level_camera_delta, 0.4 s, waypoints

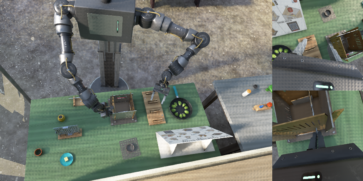R -42 1388 537, 49 87 9, 19 -1 -98, 5. L 290 1203 581, -19 82 -54, -94 0 33, 70. Base. Camera 1460, 10 87 47, 99 -11 0

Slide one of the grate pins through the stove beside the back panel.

R507501502500500500495 L500500500 B500500500
